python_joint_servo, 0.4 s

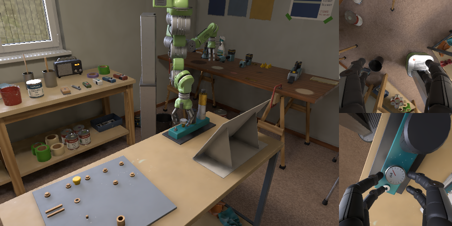R joints 88 -17 25 105 119 149 52, 92 -503 92, 0 0 -100, 94 -35 0, 51, tips 19 -34 147, 18 33 147, -18 33 146, -18 -33 146. L joints 38 -10 74 54 105 165 157, 416 456 233, 0 0 -100, 0 -100 0, 126, tips 18 74 147, 18 -74 147, -18 -74 147, -18 74 147. Torso joints 814. Base. Camera -43 -1734 751, 4 90 -44, 100 -4 2
right.servo_j([1.531, -0.291, 0.428, 1.838, 2.077, 2.596, 0.910])
right.gripper.move(0.051)
right.move_thumb(0.019, -0.034, 0.147)
right.move_index(0.018, 0.033, 0.147)
right.move_middle(-0.018, 0.033, 0.146)
right.move_ring(-0.018, -0.033, 0.146)
left.servo_j([0.659, -0.176, 1.290, 0.948, 1.835, 2.872, 2.747])
left.gripper.move(0.126)
left.move_thumb(0.018, 0.074, 0.147)
left.move_index(0.018, -0.074, 0.147)
left.move_middle(-0.018, -0.074, 0.147)
left.move_ring(-0.018, 0.074, 0.147)
torso.move(0.814)
base.move(0.000, 0.000, 0.000)

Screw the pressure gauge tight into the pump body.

right.servo_j([1.501, -0.332, 0.513, 1.777, 2.108, 2.562, 0.420])
right.move_index(0.018, 0.034, 0.147)
right.move_middle(-0.018, 0.032, 0.146)
right.move_ring(-0.018, -0.033, 0.147)
